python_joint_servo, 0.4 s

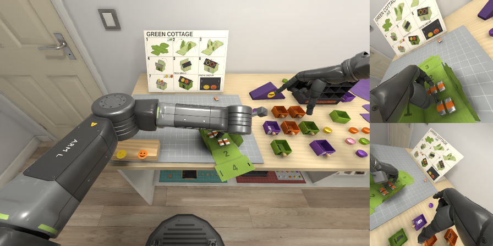R joints 86 76 -64 98 103 -72 -6, 473 -366 181, -7 13 -99, 87 49 0, 72, tips 15 -12 123, 15 106 124, 6 44 75, -10 40 66, -21 39 60. L joints 86 -6 -92 88 46 -100 112, 457 -129 28, 2 -6 -100, -94 -33 0, 12, tips 15 -28 124, 15 -65 125, 7 -45 62, -10 -43 56, -22 -41 51. Torso joints 256. Base. Head 0 45. Camera 109 -4 492, 65 0 -76, 0 -100 0
right.servo_j([1.508, 1.329, -1.123, 1.706, 1.792, -1.262, -0.098])
right.gripper.move(0.072)
right.move_thumb(0.015, -0.012, 0.123)
right.move_index(0.015, 0.106, 0.124)
right.move_middle(0.006, 0.044, 0.075)
right.move_ring(-0.010, 0.040, 0.066)
right.move_little(-0.021, 0.039, 0.060)
left.servo_j([1.494, -0.109, -1.611, 1.532, 0.803, -1.742, 1.962])
left.gripper.move(0.012)
left.move_thumb(0.015, -0.028, 0.124)
left.move_index(0.015, -0.065, 0.125)
left.move_middle(0.007, -0.045, 0.062)
left.move_ring(-0.010, -0.043, 0.056)
left.move_little(-0.022, -0.041, 0.051)
torso.move(0.256)
base.move(0.000, 0.000, 0.000)
head.move(-0.001, 0.787)

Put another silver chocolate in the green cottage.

right.servo_j([1.507, 1.329, -1.123, 1.705, 1.793, -1.262, -0.099])
right.move_thumb(0.015, -0.013, 0.124)
right.move_little(-0.021, 0.040, 0.059)
left.servo_j([1.487, -0.108, -1.616, 1.529, 0.797, -1.736, 1.963])
left.gripper.move(0.000)
left.move_thumb(0.015, -0.039, 0.121)
left.move_index(0.017, -0.054, 0.122)
left.move_middle(0.007, -0.044, 0.063)
left.move_little(-0.021, -0.041, 0.052)
head.move(0.001, 0.786)
